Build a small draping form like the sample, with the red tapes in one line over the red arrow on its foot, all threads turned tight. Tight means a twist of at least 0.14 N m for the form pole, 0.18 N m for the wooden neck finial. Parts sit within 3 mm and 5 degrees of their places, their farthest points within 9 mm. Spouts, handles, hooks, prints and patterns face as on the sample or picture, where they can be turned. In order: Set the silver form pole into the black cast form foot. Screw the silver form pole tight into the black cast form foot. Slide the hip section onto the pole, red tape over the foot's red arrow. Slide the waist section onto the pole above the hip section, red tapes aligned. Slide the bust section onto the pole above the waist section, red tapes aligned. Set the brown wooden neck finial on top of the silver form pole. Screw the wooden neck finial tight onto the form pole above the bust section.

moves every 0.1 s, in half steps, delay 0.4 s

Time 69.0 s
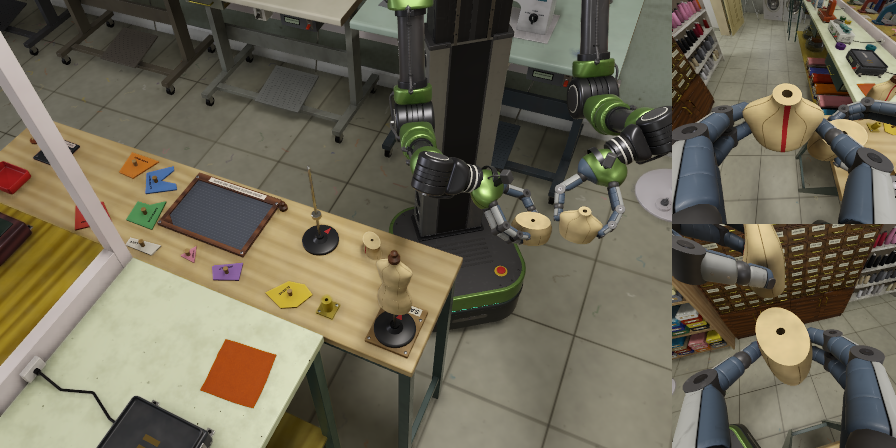C551 R578750450570550448441500420046t500469644i512530646m488533646e525755545 L600737441456550425414499551068t500542645i512456647m488459646e635749550

hold
hold
hold
hold
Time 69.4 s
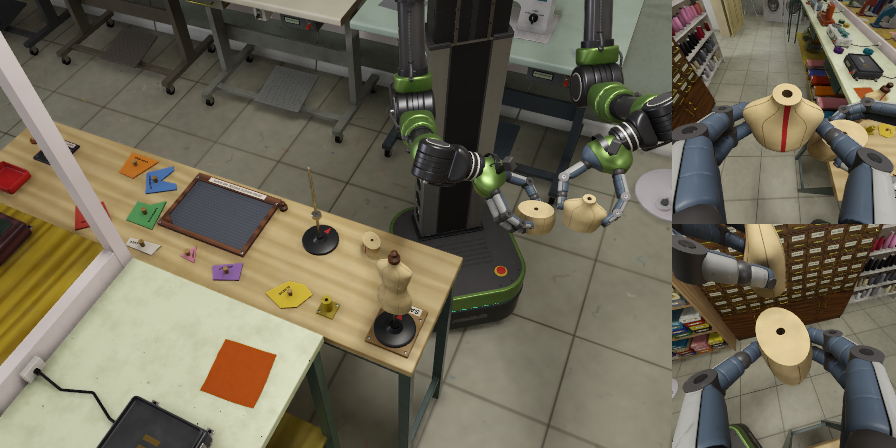C551 R578742451570550448441500420046t500469644i512530646m488533646e525747545 L599728441456550425414499551068t500542645i512456647m488459646e635740551

B499499499
B496494494
B489486486
R494496505500500500500 B481477476
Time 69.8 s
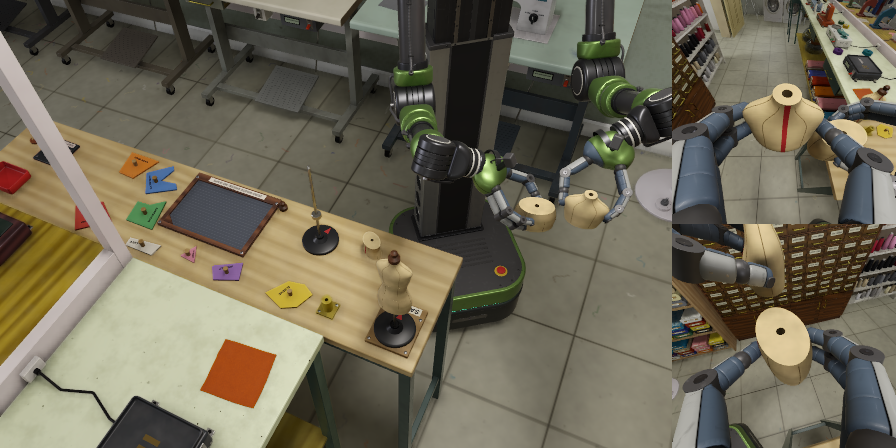C551 R578741451570550448441500420046t500469644i512530646m488533646e525745545 L600727441456550425414499551068t500542645i512456647m488459646e635739551

L486494508 B473468467
B467461460
B462456455
B459453450
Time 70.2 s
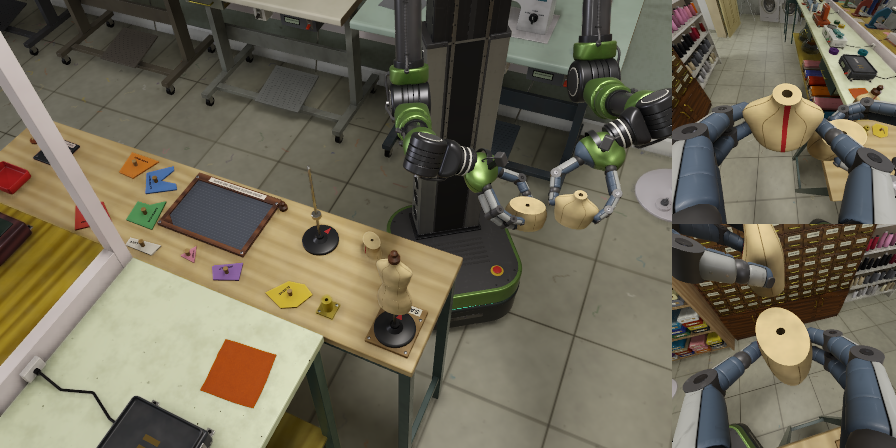C551 R567741453567551446437499422046t500469644i512530646m488533646e517745551 L589728443452550427416498554068t500542645i512456647m488459646e627739552

B457451448
B457451448
B459453450
B462456453
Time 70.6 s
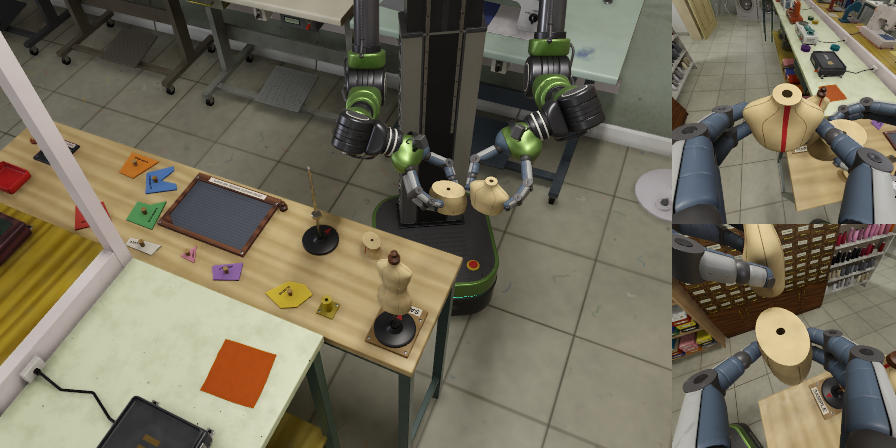C551 R524741470560550437428500431046t500469644i512530646m488533646e489746572 L543727457443550434424499565068t500542645i512456647m488459646e598739559

B466461458
B472467465
B479475474
B487484483
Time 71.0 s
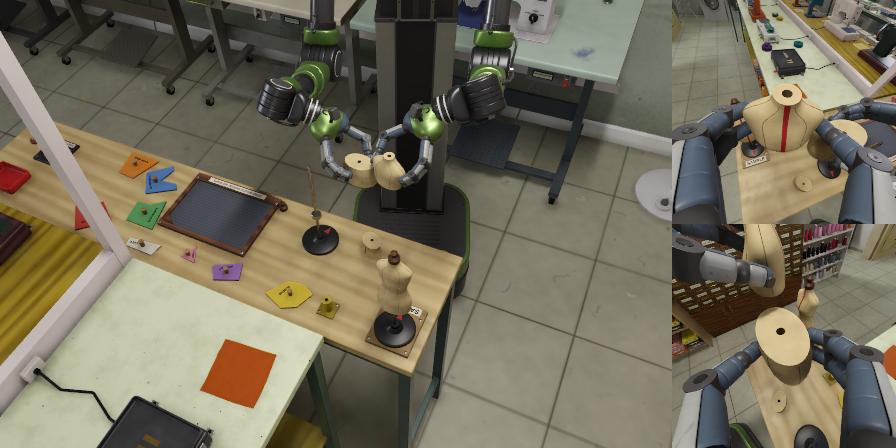C551 R480740494550550429418500443046t500469644i512530646m488533646e461745600 L498727478434550443434499575068t500542645i512456647m488459646e567739571

B494493492
hold
hold
hold
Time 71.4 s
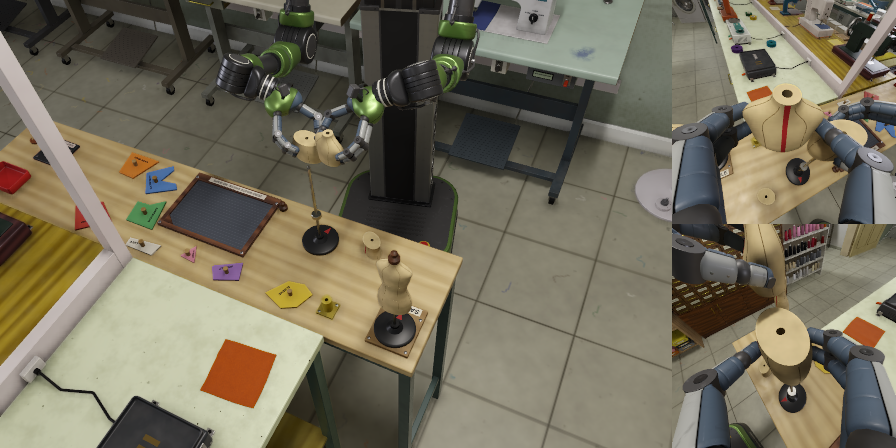C551 R458740511544550425414500450046t500469644i512530646m488533646e448745617 L474727494430550449441500581068t500542645i512456647m488459646e552739579

hold
hold
hold
hold
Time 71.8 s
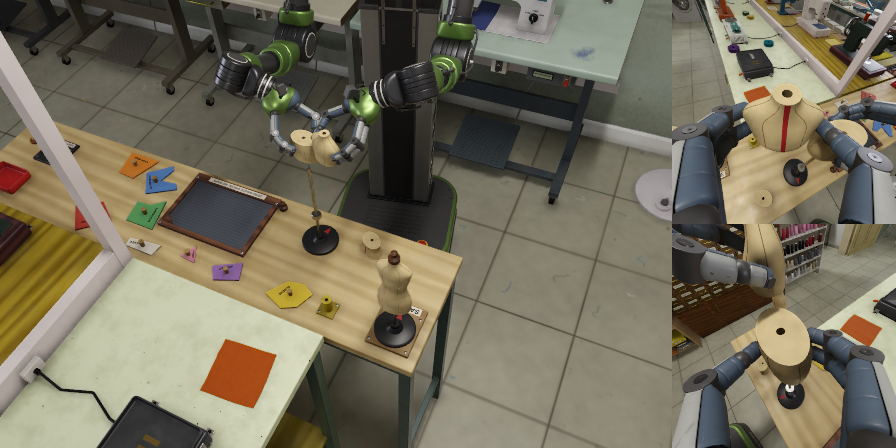C551 R459741509543550425413500450046t500469644i512530646m488533646e448745618 L475727492430550449441499581068t500542645i512456647m488459646e551739579

hold
hold
hold
hold
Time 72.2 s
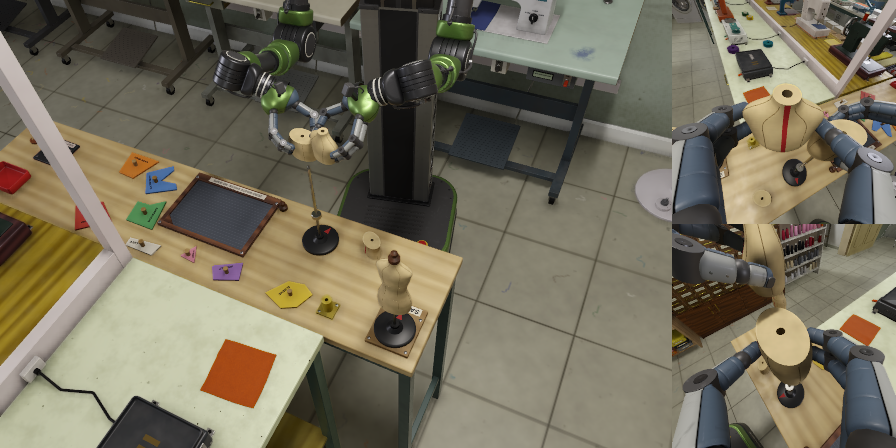C551 R457740511543550425413500450046t500469644i512530646m488533646e448745618 L474727494430550449441499581068t500542645i512456647m488459646e551739580

hold
hold
R503512503
R504526499500500503500
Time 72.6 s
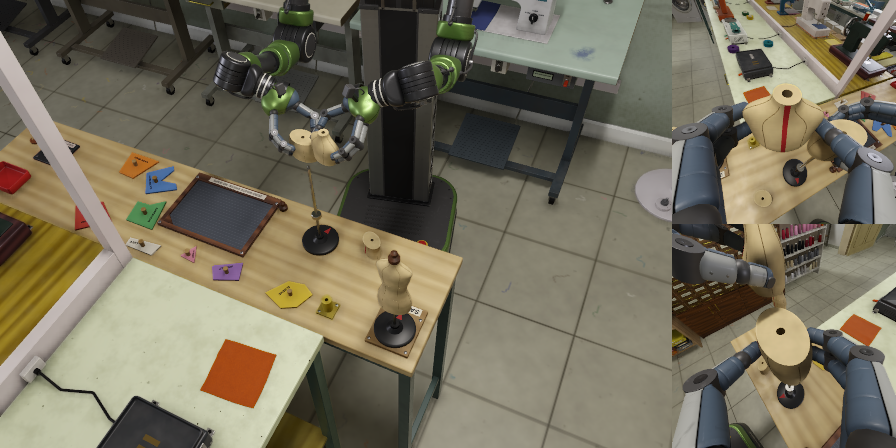C551 R458741510543550425413500450046t500469644i512530646m488533646e448745618 L474727493430550449441499581068t500542645i512456647m488459646e551739580

R504538499
R503540500
R503528503
R501516504
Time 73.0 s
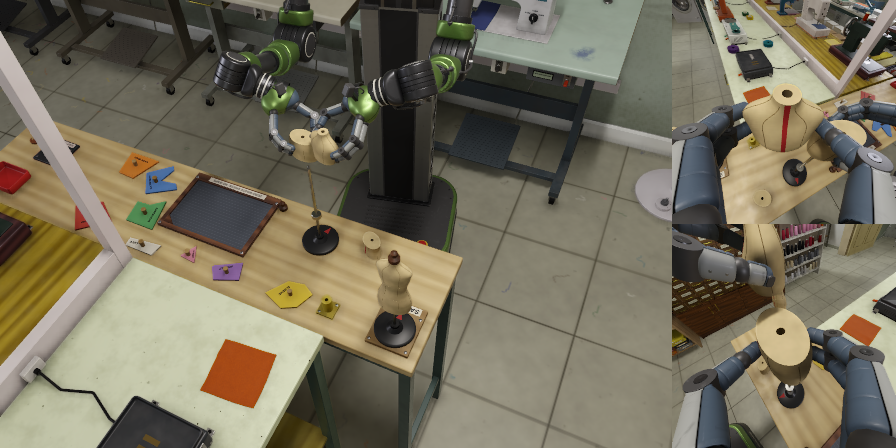C551 R458742510543550425413499450046t500469644i512530646m488533646e448746619 L474727493430550449441499581068t500542645i512456647m488459646e551739580

hold
hold
hold
Rt500532489i500470489
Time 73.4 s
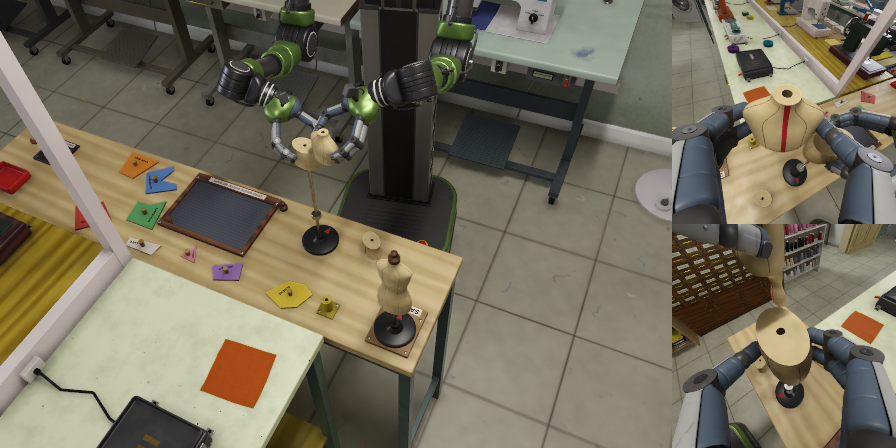C551 R458748510542551425413499450046t500469644i512530646m488533646e449746620 L474727493430550449441499581068t500542645i512456647m488459646e551739580

hold
hold
hold
hold
R503496503
